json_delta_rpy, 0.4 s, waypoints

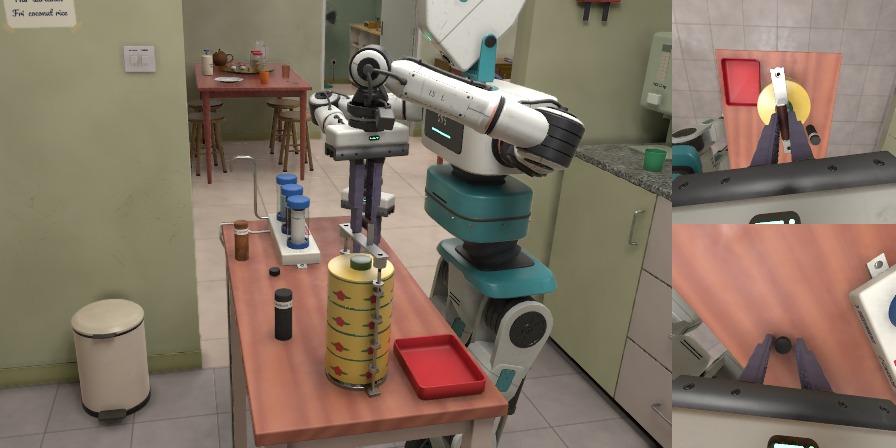R 289 -92 17, 0 0 -100, 71 -71 0, 38. L 466 394 295, 0 0 -100, 99 12 0, 15. Base. Camera 800 1360 682, -27 -90 -36, -96 27 3

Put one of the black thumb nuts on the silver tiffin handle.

{"right": {"position": {"x": 0.1, "y": 0.2, "z": -0.2}, "rotation": {"roll": 0.1, "pitch": -0.1, "yaw": 0.0}, "grip": 0.15}, "left": {"position": {"x": 0.2, "y": 0.0, "z": -18.8}, "rotation": {"roll": -0.1, "pitch": 0.0, "yaw": 0.0}, "grip": 0.07}}
